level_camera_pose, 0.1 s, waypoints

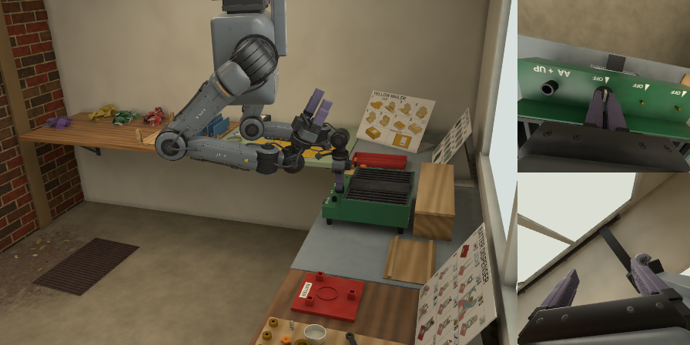R 169 334 1363, 45 -89 -2, -10 -7 99, 94. L 299 821 1826, 1 100 0, 35 0 94, 11. Base. Camera 932, -2 38 93, 100 5 0
R542584591545411498490493599094 L575705706501600500535500594011 B500500500

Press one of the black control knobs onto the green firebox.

L575705706500600500534500594028
